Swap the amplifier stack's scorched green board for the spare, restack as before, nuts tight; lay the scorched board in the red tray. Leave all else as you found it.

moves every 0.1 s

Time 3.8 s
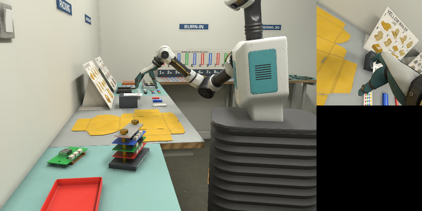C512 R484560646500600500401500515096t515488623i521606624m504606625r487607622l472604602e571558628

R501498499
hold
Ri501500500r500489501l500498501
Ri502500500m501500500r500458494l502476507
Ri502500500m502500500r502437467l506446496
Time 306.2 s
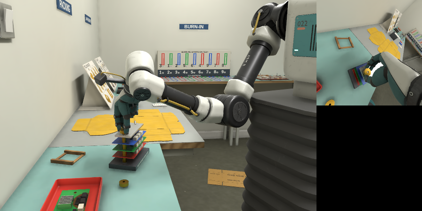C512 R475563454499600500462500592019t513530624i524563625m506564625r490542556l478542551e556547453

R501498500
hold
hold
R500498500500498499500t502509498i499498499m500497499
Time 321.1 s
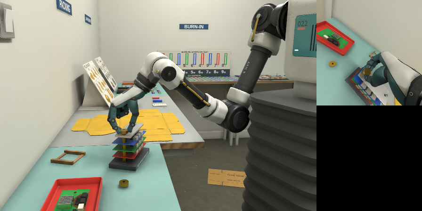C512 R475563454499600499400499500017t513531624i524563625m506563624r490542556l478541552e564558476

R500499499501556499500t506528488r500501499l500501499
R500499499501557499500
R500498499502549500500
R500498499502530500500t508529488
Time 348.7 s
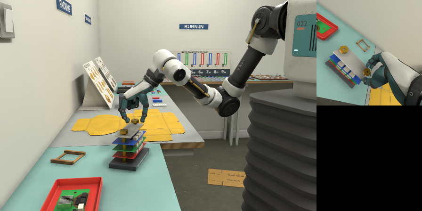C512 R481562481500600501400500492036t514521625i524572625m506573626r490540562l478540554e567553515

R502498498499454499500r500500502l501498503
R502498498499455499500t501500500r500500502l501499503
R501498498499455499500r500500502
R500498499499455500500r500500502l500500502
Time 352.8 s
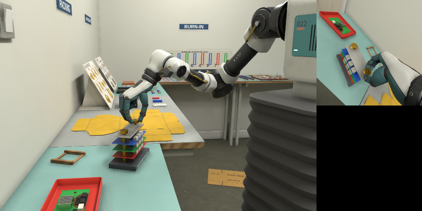C512 R482562481500600500404500471019t515530624i524564625m506564625r490542556l478542551e565539536

R499498499501546500500
R499498500501548500500
R500498500501551500500
R500498500501555500500
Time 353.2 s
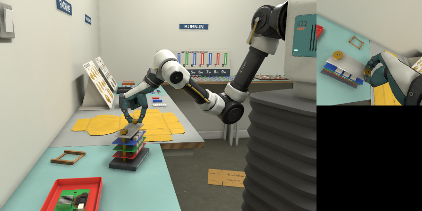C512 R482562481500600499406500535019t515530624i524563625m506564625r490542556l478542551e567557502

R500498499502557499500
R500498499502555499500
R501498499502539500500
R501498500501520501500
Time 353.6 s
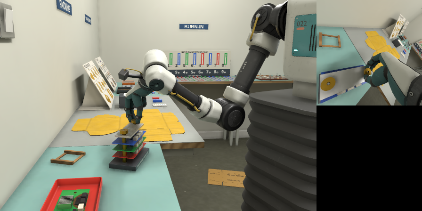C512 R481562480500600500444500583019t515530624i524563625m506564625r490542556l478542551e561557479

hold
hold
hold
hold
R501498500501498500500t501507498i499497499m500495498
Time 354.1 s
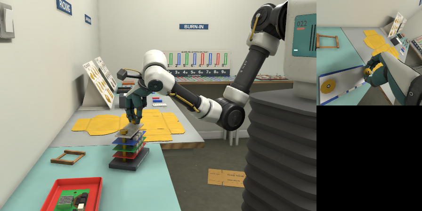C512 R481562480500600500446500584019t515530624i524563625m506564625r490542556l478542551e560557478

R501498500500493500500t500501500i500499500m500499500
R501498500500476499500t500498500i500502500m500502500
R501498501500458500500t500497500i500504500m500504500
R501498501500446500500t500494500i500507500m500507500r500499501l500499501
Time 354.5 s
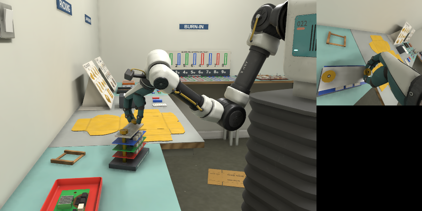C512 R481562481501600501425500566024t515527624i524565625m506566625r490542556l478542551e564558484

R502498501500444500500t500494500r501497503
R501498500500447500500t500496500r500499506l501498505
R501498499500449500500r500499505l501499503
R501498498499452500500i500501500l501499506
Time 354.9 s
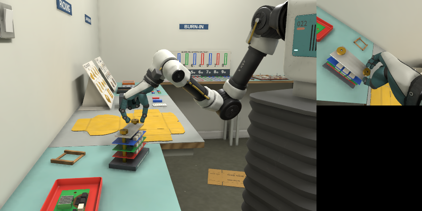C512 R481562481500600501400500501035t515522624i524571625m506572625r490540561l478540555e567554514

R502498498499453500500r500500502
R502498498499454499500r500500502l500499504
R502498498499453499500r500500502
R500498498499453499500r500500502
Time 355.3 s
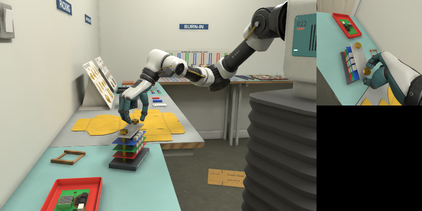C512 R482562481500600502418501443035t515521624i524572625m506572625r490540564l478539559e563530544

R499499499499454500500
R498498499499455500500
R499498500499454499500
R500498499499450499500r500500501
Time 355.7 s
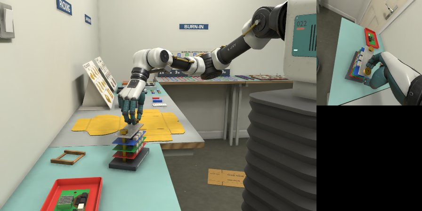C512 R482562482500600502466502406035t515521624i524572625m506572625r490540565l478539560e555523545

R500498498499447500500
R500498497499444500500
R500498498500448500500
R501498498500466499500
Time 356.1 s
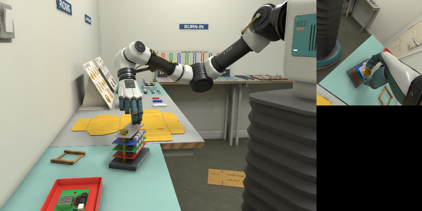C512 R481562481500600500534500406035t515521624i524572625m506572625r490540566l478539560e543532526

R501498499501485500500
hold
R502498501501500500500
hold
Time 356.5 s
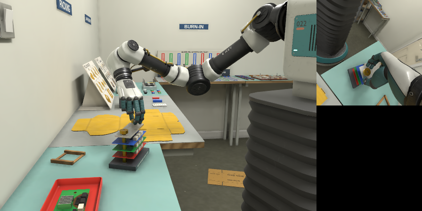C512 R481562481500600500547500412035t515521624i524572625m506572625r490540566l478539560e540533521

Rm500499500
Rt500511500i500489500m500489500
hold
Rt500509500i500495500m500494500
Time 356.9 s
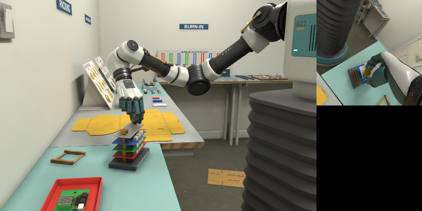C512 R481562481500600500547500411021t515528624i524564626m506564626r490540566l478539560e540533520

Rt500499500
Rt501505498i499497499m500496498r500501499l501500499
Rt501511497i499494498m500493497r500500497l501500497
Rt501511497i499494498
Rt501508498i499496499m500495498r500500497l501500497
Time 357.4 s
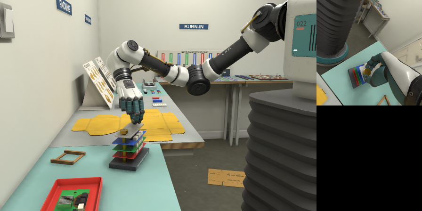C512 R481562481500600500546500411019t515529624i524564625m506564626r490540564l479539557e540533520

R501499500500513501500i499496499r500500497l501501497
R501499501500534501500r500500497
R502498501500550501500t500509498i499495499m500494498r500500497l500500498
R502498501500554500500t500510497i499494498r500501497l500500498
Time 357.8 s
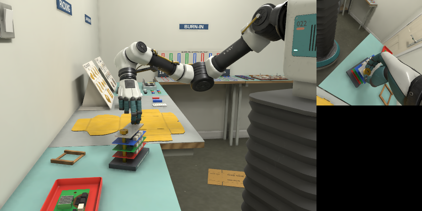C512 R481562481500600501512501401019t515530624i524564625m506564626r490540560l479540554e547530533

R501499500500551500500t501511497i499493498m500492497l500500498
R501499500500548500500t502511497r500501498l500501498
R501499499500546501500r500501498
R502499499500546501500l500501499
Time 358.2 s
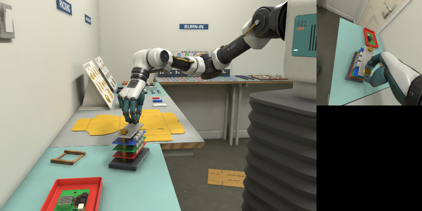C512 R481562481501600501450501414019t514530624i524564625m506564626r490541557l479540552e557521547

R502499499500546501500r499501499l500501499
R501499499500546501500
R501499499500546501500
R501498499500546501500t502511497r500502499l500501500
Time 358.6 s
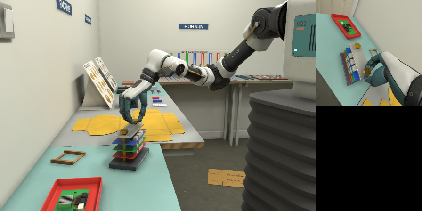C512 R482562481500600500410500457019t515530624i524564625m506564626r490542556l478541551e564536540

R500499499501547500500
R500499499501547500500
R500499499501549499500
R501499499501553500500
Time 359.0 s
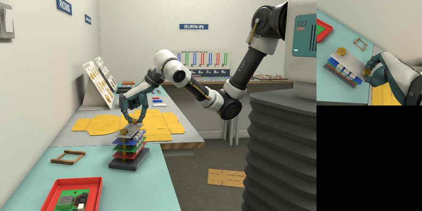C512 R482562481500600499402500519019t515530624i524563625m506563625r490543556l478542551e567557506

R501499499501556500500
R501499499501556500500
R500498499501548499500
R500498499501527499500
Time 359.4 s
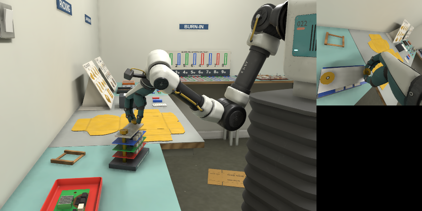C512 R482562481500600500439500579019t515530624i524563625m506563625r490543556l478542551e562557480

R501498499501509500500
R501498500501501500500
Rt503510498i499495499m499494498
hold
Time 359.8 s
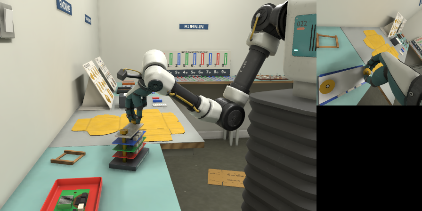C512 R482562481500600501446500584019t514529624i524563625m506563625r490543556l478542551e560557478

Rt503510497
Rt503511497m500494497
hold
hold
